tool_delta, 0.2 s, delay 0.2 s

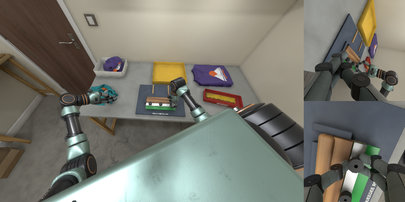R 155 696 410, 0 100 0, 25 0 -97, 15, tips 0 -16 144, 12 16 146, -12 16 145. L -252 546 386, 69 50 52, 40 -87 30, 0, tips 0 -26 140, 12 -20 156, -12 -17 154. Base. Camera 1553, 0 85 53, 100 0 0

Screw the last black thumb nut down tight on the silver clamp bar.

R500501497500500500486t500528484i500475488m500478490 L500500500500500500500t500494495i500506498m500504501 B500500500
